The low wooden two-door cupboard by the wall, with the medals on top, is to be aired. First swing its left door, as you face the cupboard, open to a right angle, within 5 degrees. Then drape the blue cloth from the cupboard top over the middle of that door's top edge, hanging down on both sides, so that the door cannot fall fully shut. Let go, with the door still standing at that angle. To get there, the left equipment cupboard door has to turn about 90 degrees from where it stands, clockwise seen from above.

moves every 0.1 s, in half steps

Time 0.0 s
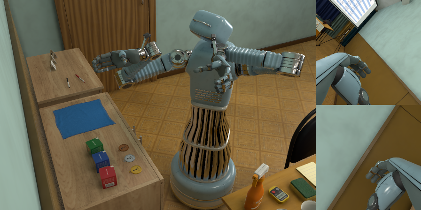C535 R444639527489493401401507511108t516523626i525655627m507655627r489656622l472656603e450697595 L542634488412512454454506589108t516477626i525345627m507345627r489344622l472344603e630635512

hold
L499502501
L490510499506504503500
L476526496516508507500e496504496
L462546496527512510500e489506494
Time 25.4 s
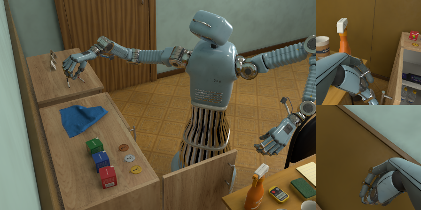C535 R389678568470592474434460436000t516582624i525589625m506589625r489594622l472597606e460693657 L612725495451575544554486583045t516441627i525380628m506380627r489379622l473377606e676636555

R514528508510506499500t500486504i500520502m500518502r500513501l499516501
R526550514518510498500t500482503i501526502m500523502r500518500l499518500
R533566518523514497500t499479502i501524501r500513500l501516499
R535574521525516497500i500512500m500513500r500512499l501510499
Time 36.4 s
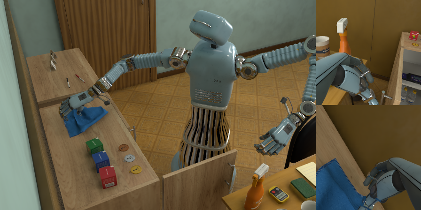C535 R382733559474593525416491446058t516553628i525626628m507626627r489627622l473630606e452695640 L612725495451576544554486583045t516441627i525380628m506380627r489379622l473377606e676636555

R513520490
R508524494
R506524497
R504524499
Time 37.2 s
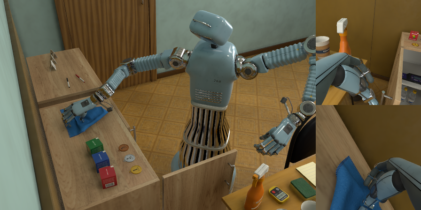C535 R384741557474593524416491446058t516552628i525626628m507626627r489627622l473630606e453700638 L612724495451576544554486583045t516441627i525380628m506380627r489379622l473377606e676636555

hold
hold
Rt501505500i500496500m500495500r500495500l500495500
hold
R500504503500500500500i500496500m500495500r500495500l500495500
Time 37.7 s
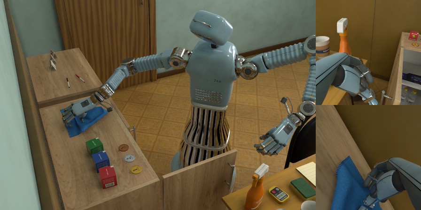C535 R384741557474593525416491446052t516555628i525623628m507623627r489623622l473626606e453700638 L612725495451575544554486583045t516441627i525380628m506380627r489379622l473377606e676636555

Rt500505500i500495500m500495500r500495500l500495500
R499504501t500505500m500495500r500495500l500495500
Ri500495500m500495500r500495500l500495500
Rt501504500i500495500m500495500r500495500l500495500
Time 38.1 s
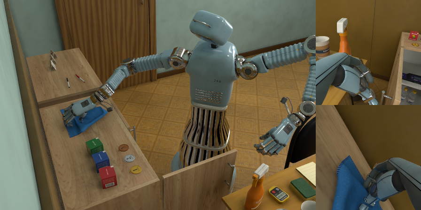C535 R384742557474593525416491446042t515560628i525618628m507617627r489617622l473620606e453700638 L612725495451575544554486583045t516441627i525380628m506380627r489379622l473377606e676636555

Ri500495500m500495500r500495500l500495500
Rt501503500i500495500m500495500r500495500l500495500
R499504501t501503499i500495500m500495500r500495500l500495500
R499506501i500495500m500495500r500495500l500495500
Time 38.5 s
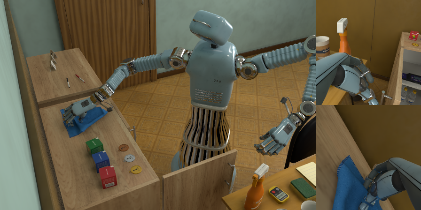C535 R384742557474593524416491446033t516563627i525613628m507611628r489611622l473613606e453700638 L612725495451575544554486583045t516441627i525380628m506380627r489379622l473377606e676636555

Rt500503499i500495500m500495500r500495500l500495500
R501508501t500505500i500495500m500495500r500495500l500495500
Rt500505502i500495500m500495500r500495500l500495500
Rt500505501i500495500m500495500r500495500l500495500
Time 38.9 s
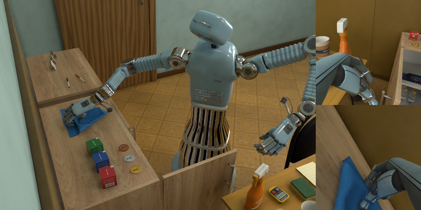C535 R384742557474593524416490446022t516568627i524609627m506604628r489605622l473607606e453701638 L612725495451575544554486583045t516441627i525380628m506380627r489379622l473377606e676636555

R500510503t500506499i500495500m500495500r500495500l500495500
Ri500495500m500495500r500495500l500495500
R497510503t501507499i500495500m500495500r500495500l500495500
Rt501508499m500495500r500495500l500495500
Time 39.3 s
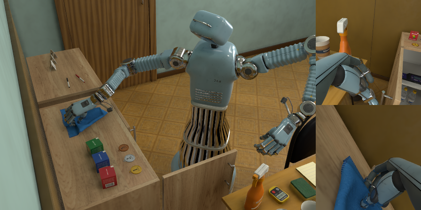C535 R384741556474593524416491446010t515574627i525603627m506598627r489598622l472601606e453701638 L612725495451575544554486583045t516441627i525380628m506380627r489379622l473377606e676636555

Rt501506499i500495500m500495500r500495500l500495500
Rt501499499i500495500m500495500r500495500l500495500
Rt501506498m500495499r500495500l500495500
R501510504t500504499i500496500
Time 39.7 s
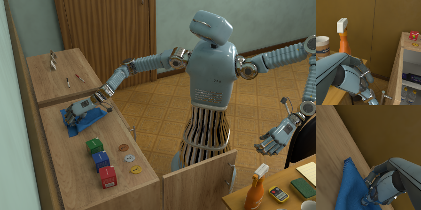C535 R384742556474593524416490446001t516578626i525599627m507592627r489592622l472594606e453701638 L612725495451575544554486583045t516441627i525380628m506380627r489379622l473377606e676636555

R501512504t500497501i500496501m500497500
Rt500491502i500496501m500499500
Ri500495500
Ri500495500
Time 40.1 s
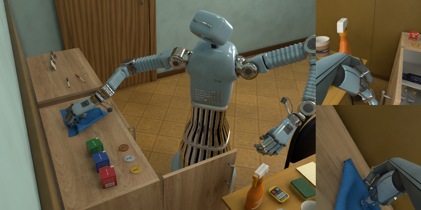C535 R384741556473593524417490446002t516576627i525595627m507592628r489590622l472593606e453701638 L612725495451575544554486583045t516441627i525380628m506380627r489379622l473377606e676636555

Ri500495500
R500512506t501499499i499498499m500497499
Rt501508495i498494498m499494498
Rt502516491i497490496m499492497
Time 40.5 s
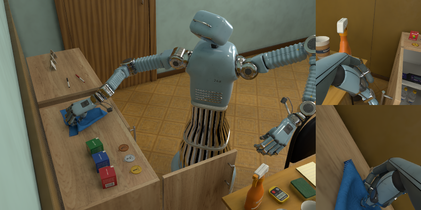C535 R384742556474593524416491446000t516576626i524591626m507590627r489590622l472593606e453701638 L612725495451575544554486583045t516441627i525380628m506380627r489379622l473377606e676636555

Rt502517491i498489496m499493497
hold
hold
Rm499492497
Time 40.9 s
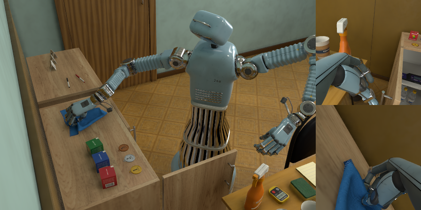C535 R384742557474593524416490446000t516578624i526589625m506589627r489590622l472593606e453701638 L612725496451575544554486583045t516441627i525380628m506380627r489379622l473377606e676636555

R503510503
hold
hold
R500500503
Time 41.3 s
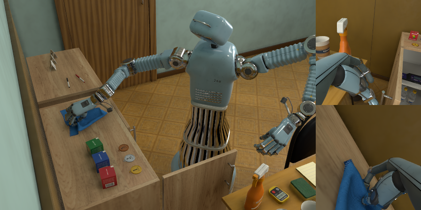C535 R384742557474593524416490446000t516578624i526589625m504589626r489590622l472593606e453701638 L612725495451575544554486583045t516441627i525380628m506380627r489379622l473377606e676636555

R501488504
R506464506496496499500
R511438508492492500500t502512495i497492498m502494498
R520416514486486500500t502508497i497495499m502496499
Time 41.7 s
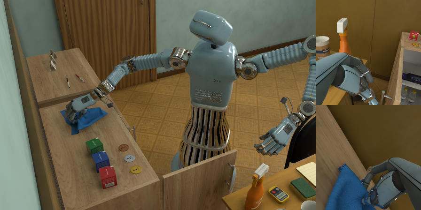C535 R385734558474594520418489444000t516578624i526589626m505589627r489590622l472593606e453697642 L612724495451575544554486583045t516441627i525380628m506380627r489379622l473377606e676636555

R521404518480482500500t501505498i498497499m501497499
R521400521479480502500t501508496i498494498m500496498
R518400521479480502500t502511496i498492498m500495498
R516398521477480500500t502513495i497491497m500494498
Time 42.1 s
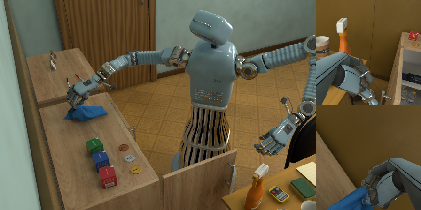C535 R390713561471596502427479435000t516578624i525590626m507589627r489590622l472593606e458693654 L612724495451575544554486583045t516441627i525380628m506380627r489379622l473377606e676636555

R511394523477480500500t502515493i497490496m499493497
R507392524477480500500t502517491i497489495
R503392523477478500500
R500400520477480500500
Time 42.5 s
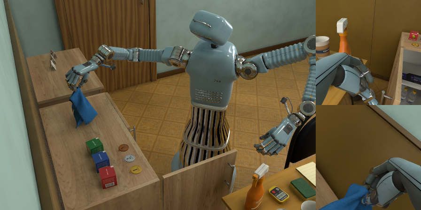C535 R392690565473594481438467428000t516578624i524590626m507590627r489590622l472593606e461691660 L612725495451575544554486583045t516441627i525380628m506380627r489379622l473377606e676636555

R496412518480482500500t502516492
R497432514486486500500i498488495
R497454509490492499500
R499478504494496500500
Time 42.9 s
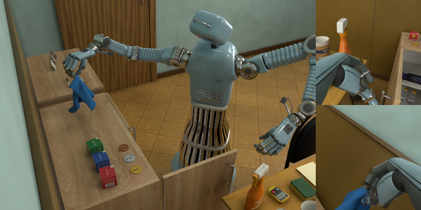C535 R391674567476591467446459426000t516578624i525590626m507590627r489590622l472593606e460689659 L612725495451575544554486583045t516441627i525380628m506380627r489379622l473377606e676636555

Rt502515493i497490496
Rt502513494m498493497
Rt501509496i498493498m499495498
R500500500t501505498i499495499m499496499
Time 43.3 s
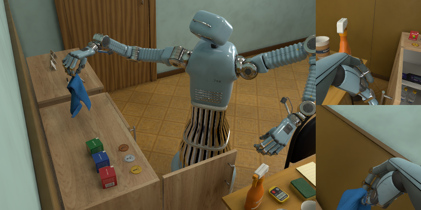C535 R391673567476591466447459426000t516578624i525590626m506590627r489590622l472593606e460690659 L612725495451575544554486583045t516441627i525380628m506380627r489379622l473377606e676636555

hold
hold
hold
hold
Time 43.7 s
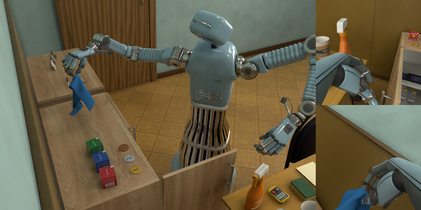C535 R391673567476591467447459426000t516577625i525589627m506589627r489590622l472593606e460690659 L612724495451576544554486583045t516441627i525380628m506380627r489379622l473377606e676636555

hold
hold
hold
hold
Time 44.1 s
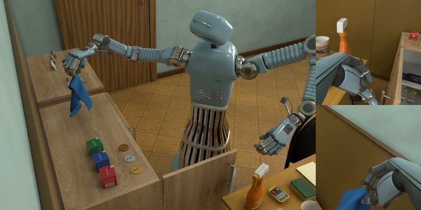C535 R391673567476591467447459426000t516577625i525589627m506589627r489590622l472593606e460690659 L612725495451576544554486583045t516441627i525380628m506380627r489379622l473377606e676636555

hold
hold
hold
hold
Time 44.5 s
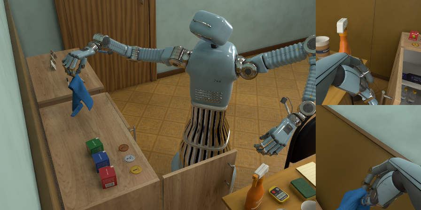C535 R391673567476591467446459426000t516577625i525589627m506589627r489590622l472593606e460690659 L612725495451575544554486583045t516441627i525380628m506380627r489379622l473377606e676636555

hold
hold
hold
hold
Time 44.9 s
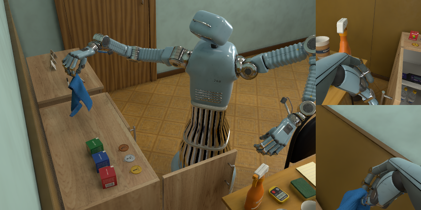C535 R391673567476591467446459426000t516577625i525589627m506589627r489590622l472593606e460690659 L612725495451575544554486583045t516441627i525380628m506380627r489379622l473377606e676636555

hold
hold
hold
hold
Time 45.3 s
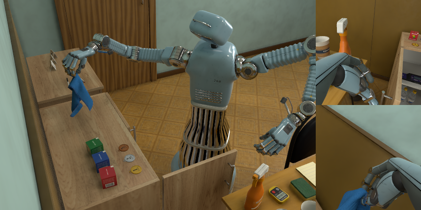C535 R391673567476591467446459426000t516577625i525589627m506589627r489590622l472593606e460690659 L612725495451575544554486583045t516441627i525380628m506380627r489379622l473377606e676636555

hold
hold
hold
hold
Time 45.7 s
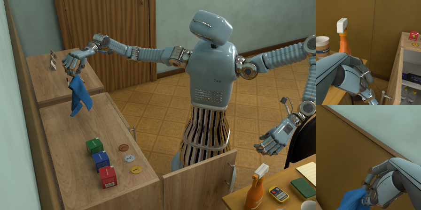C535 R391673567476591467446459426000t516577625i525589627m506589627r489590622l472593606e460690659 L612725495451575544554486583045t516441627i525380628m506380627r489379622l473377606e676636555

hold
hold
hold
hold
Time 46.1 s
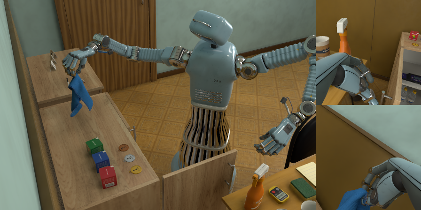C535 R391673567476591467446459426000t516577625i525589627m506589627r489590622l472593606e460690659 L612725495451575544554486583045t516441627i525380628m506380627r489379622l473377606e676636555

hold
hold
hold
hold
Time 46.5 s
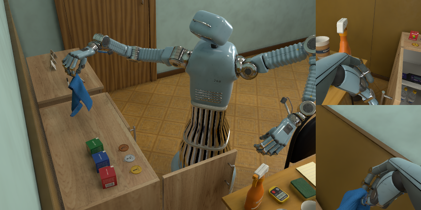C535 R391673567476591467446459426000t516577625i525589627m506589627r489590622l472593606e460690659 L612725495451575544554486583045t516441627i525380628m506380627r489379622l473377606e676636555

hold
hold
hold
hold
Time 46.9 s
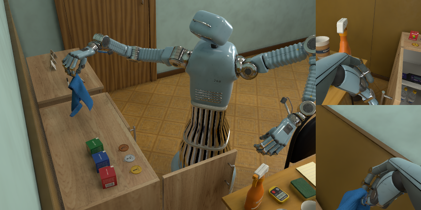C535 R391674567476591467446459426000t516577625i525589627m506589627r489590622l472593606e460690659 L612725495451575544554486583045t516441627i525380628m506380627r489379622l473377606e676636555

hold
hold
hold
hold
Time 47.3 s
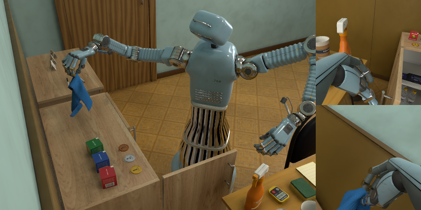C535 R391673567476591467446459426000t516577625i525589627m506589627r489590622l472593606e460690659 L612725495451575544554486583045t516441627i525380628m506380627r489379622l473377606e676636555

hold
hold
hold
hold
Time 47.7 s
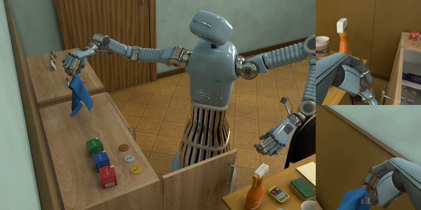C535 R391674567476591467446459426000t516577625i525589627m506589627r489590622l472593606e460690659 L612725495451575544554486583045t516441627i525380628m506380627r489379622l473377606e676636555

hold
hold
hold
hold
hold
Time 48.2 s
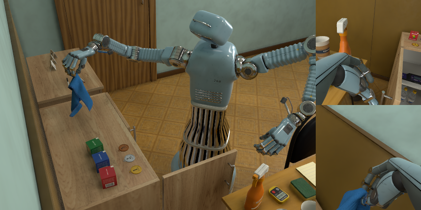C535 R391674567476591467446459426000t516577625i525589627m506589627r489590622l472593606e460690659 L612725495451575544554486583045t516441627i525380628m506380627r489379622l473377606e676636555

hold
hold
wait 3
Re497512492
Re493532476
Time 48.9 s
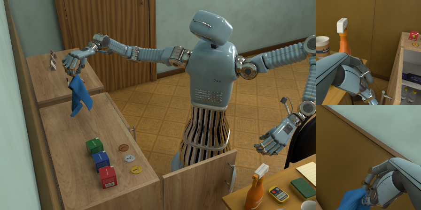C535 R391674568476591467446459426000t516577625i525589627m506589627r489590622l472593606e460691658 L612725495451576544554486583045t516441627i525380628m506380627r489379622l473377606e676636555

Re490546462
Re488546455
R500500500e490542453
Re490538451
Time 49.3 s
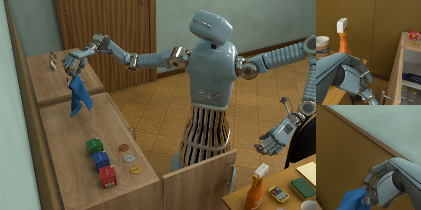C535 R391674567476591466446458426000t516577625i525589627m506589627r489590622l472593606e457700649 L612725495451576544554486583045t516441627i525380628m506380627r489379622l473377606e676636555

Re490536448
Re491532446
R513496496500498500500
R531494489500494500500e500510486
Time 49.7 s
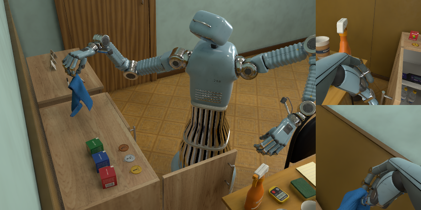C535 R392673567476591466447458426000t516577625i525589627m506589627r489590622l472593606e456707639 L612724495452576544554486583045t516441627i525380628m506380627r489379622l473377606e676636555

R556494477500486500500t501507497m500496498
R578492464500480500500t501509496i498494498
R589492456501476499500t502511495i497493497m500495497
R594492450501474499500t502513494i497491496m499494497
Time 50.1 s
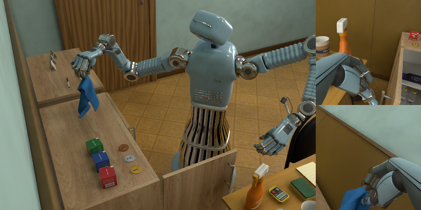C535 R408672560480591463457458420000t516578625i525589627m507589627r489590622l472593606e456708638 L612725495451576544554486583045t516441627i525380628m506380627r489379622l473377606e676636555

R593494443500474500500t502515493i497490496m499493497
R592496439499474499500t502517492i497488495m499492497
R592496439499474499500
R590498437499474499500
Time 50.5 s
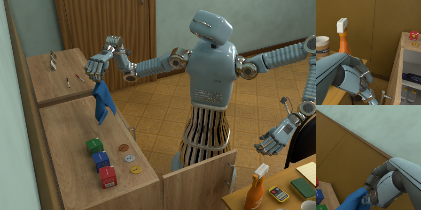C535 R428671547487591461473459413000t515578624i522590627m506589627r489590622l472593606e455708634 L612725495452576544554486583045t516441627i525380628m506380627r489379622l473377606e676636555

R590498437499474499500
R590500437499474499500
R590500437499474499500
R592500439499474499500
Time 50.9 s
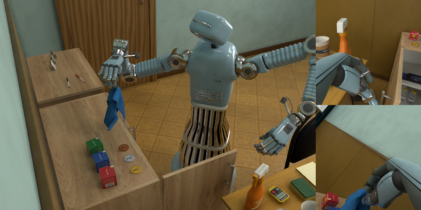C535 R448671533495591459490458410000t515578624i522590627m505589627r489590622l472593606e452706628 L612725495452576544554486583045t516441627i525380628m506380627r489379622l473377606e676636555

R592502439499474499500
R592502439499474499500e488488455
R592502442499474499500e490488451
R593502443499474499500e491484449
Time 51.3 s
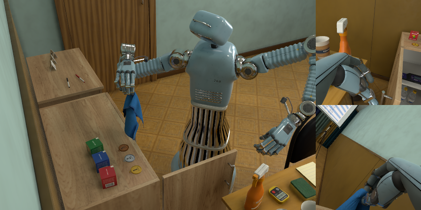C535 R468672520503591459507459409000t515578624i522590627m505589627r489590622l472593606e450703619 L612725495452576544554486583045t516441627i525380628m506380627r489379622l473377606e676636555

R593502443499474499500e491482446
R596504443499474499500e494484438
R594504444499474499500e500488429
R594504444499474499500
